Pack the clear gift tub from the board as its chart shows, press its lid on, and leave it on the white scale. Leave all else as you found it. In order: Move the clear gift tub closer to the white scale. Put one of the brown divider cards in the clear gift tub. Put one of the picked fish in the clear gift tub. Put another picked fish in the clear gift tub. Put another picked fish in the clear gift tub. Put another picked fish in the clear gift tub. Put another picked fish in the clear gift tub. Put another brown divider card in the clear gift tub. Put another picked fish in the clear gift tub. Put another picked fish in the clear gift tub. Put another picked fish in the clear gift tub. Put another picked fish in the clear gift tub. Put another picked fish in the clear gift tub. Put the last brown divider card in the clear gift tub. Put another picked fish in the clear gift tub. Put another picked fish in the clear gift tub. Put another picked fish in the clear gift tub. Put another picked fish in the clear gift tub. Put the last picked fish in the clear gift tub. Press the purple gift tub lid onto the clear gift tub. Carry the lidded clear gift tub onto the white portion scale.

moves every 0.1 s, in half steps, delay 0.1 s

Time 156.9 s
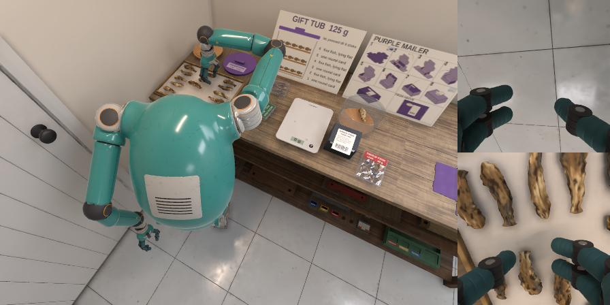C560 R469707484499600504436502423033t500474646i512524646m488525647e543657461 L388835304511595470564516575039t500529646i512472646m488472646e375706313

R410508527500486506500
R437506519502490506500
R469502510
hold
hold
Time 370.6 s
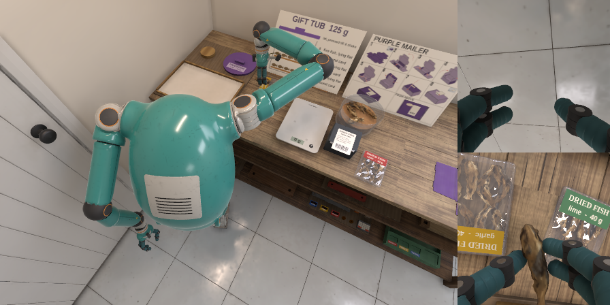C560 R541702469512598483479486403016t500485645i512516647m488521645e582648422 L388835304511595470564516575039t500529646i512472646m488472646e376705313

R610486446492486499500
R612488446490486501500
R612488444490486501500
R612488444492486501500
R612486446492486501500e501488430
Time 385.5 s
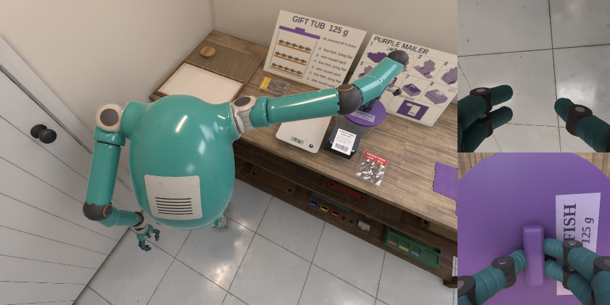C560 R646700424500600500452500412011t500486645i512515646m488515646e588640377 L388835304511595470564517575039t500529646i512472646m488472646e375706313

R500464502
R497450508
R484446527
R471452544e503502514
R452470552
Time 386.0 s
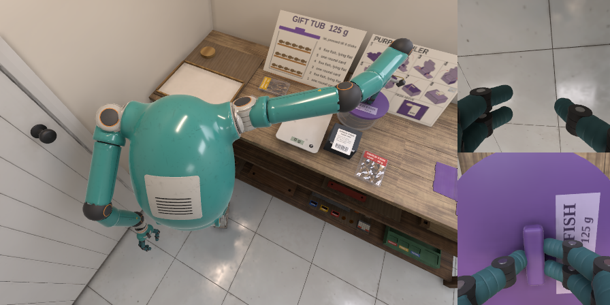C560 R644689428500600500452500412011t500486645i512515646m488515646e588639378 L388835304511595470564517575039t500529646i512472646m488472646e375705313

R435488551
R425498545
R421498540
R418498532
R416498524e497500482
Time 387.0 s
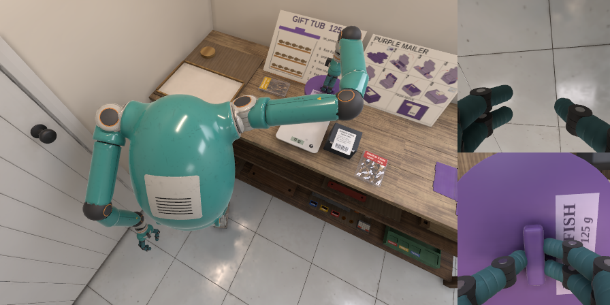C560 R602687439501600500452501412011t500486645i512515646m488515646e585636369 L388835304511595470564517575039t500529646i512472646m488472646e376705313

R440502442e477500437
R450502449
R463502461
R480500477
hold
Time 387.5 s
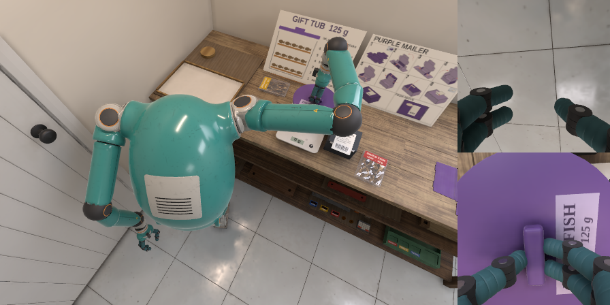C560 R589688426501600500452501412011t500486645i512515646m488515646e579635353 L388835304511595470564516575039t500529646i512472646m488472646e376705313

hold
hold
hold
R500516500
R500532500
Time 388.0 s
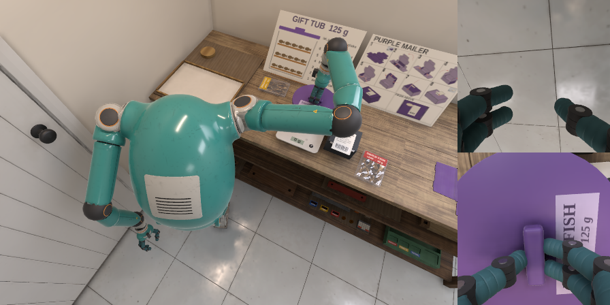C560 R589688426500600500452501412011t500487645i512515646m488515646e579635352 L388835304511595470564516575039t500529646i512472646m488472646e376705313

R500532500
R500522500
hold
hold
R500502500t500519491i500485494m500485494
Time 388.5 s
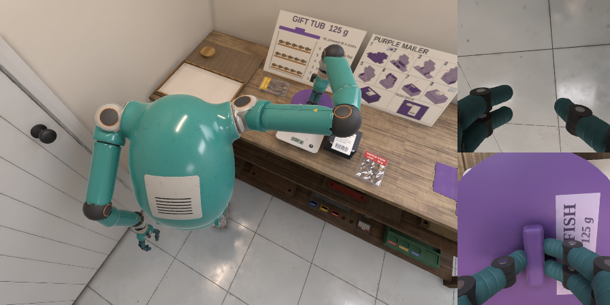C560 R589694426500600500452500412011t500486645i512515646m488515646e579635352 L388835304511595470564516575039t500529646i512472646m488472646e376705313

Rt500507497i500495498m500495498
R500500500t500499500i500501500m500501500
Rt500498500i500502500m500502500
Rt500497500i500503500m500503500
Rt500496500i500504500m500504500
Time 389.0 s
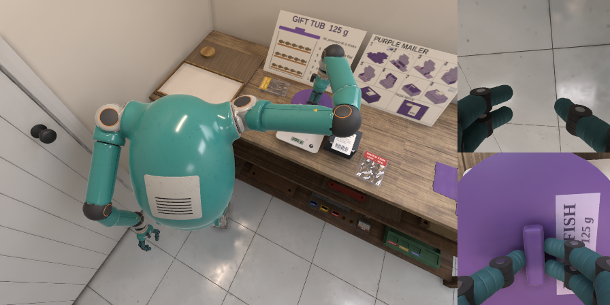C560 R589694426500600500452500412016t500484645i512517646m488518646e579635352 L388835304511595470564516575039t500529646i512472646m488472646e375705313

Rt500485500i500512500m500512500
Rt500474499i500519500m500520500
Rt500472499m500517500
Ri500511500m500511500
Rt500496500i500506500
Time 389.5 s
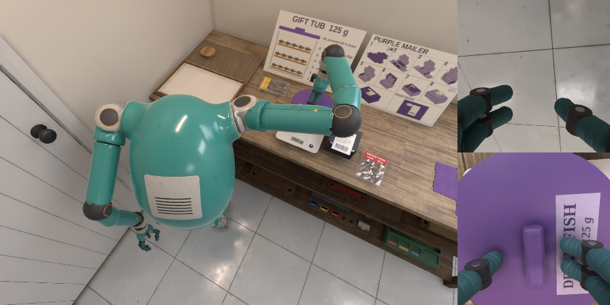C560 R589695426500600500452500412059t500458645i512535646m488535646e579635352 L388835304511595470564516575039t500529646i512472646m488472646e376705313

Rt500504501
Rt500506501i500501500
Rt500504501
hold
R500498500
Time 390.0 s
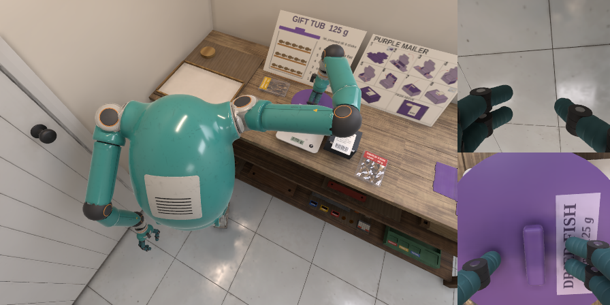C560 R589695426500600500452500412060t500460645i512538646m488538646e579635352 L388835304511595470564516575039t500529646i512472646m488472646e376705313

R500494500
R500476500e502504500
R500456500e502504502
R498444504
R495438512
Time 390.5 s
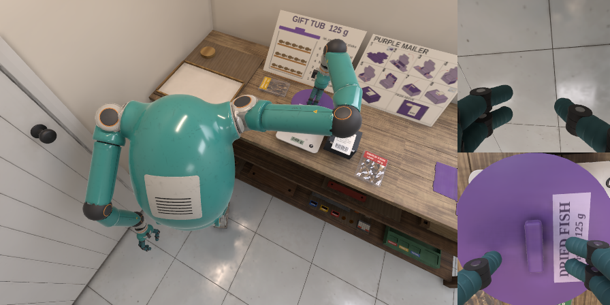C560 R589688426501600500452501412060t500460646i512538646m488538646e579636352 L388835304511595470564516575039t500529646i512472646m488472646e376706313

R490432527
R485428539
R481428545e525500564
R479432548e523502567
R485446539e512492553
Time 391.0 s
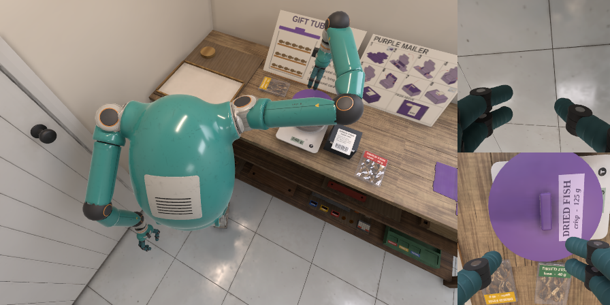C560 R585669435500600500452500412060t500460646i512538646m488538646e583634363 L388835304511595470564516575039t500529646i512472646m488472646e376706313

R490464527e503486536
R495482512e501490518
R498494504e500496506
hold
hold
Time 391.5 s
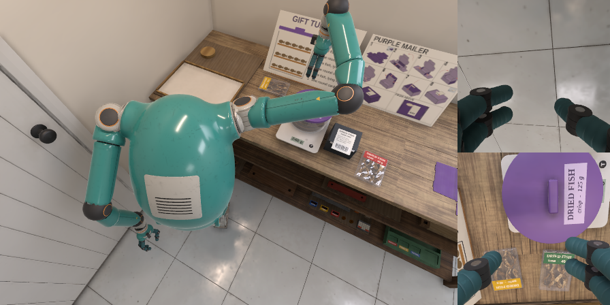C560 R583662440500600500452500412060t500460646i512538646m488538646e584632371 L388835304511595470564517575039t500529646i512472646m488472646e375705313

hold
hold
hold
hold
hold
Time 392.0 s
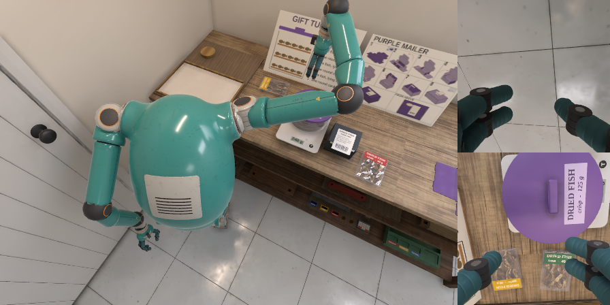C560 R583662440500600500452500412060t500460646i512538646m488538646e584632371 L388835304511595470564516575039t500529646i512472646m488472646e376705313

hold
hold
hold
hold
hold
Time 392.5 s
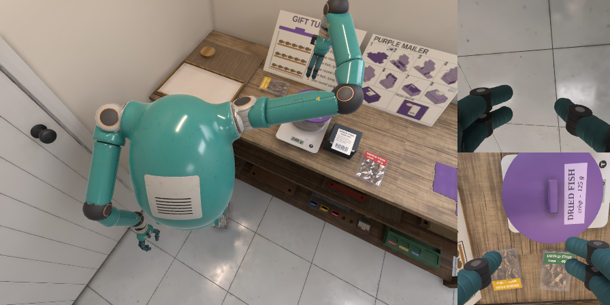C560 R583662440500600500452500412060t500460646i512538646m488538646e584632371 L388835304511595470564516575039t500529646i512472646m488472646e376705313

done
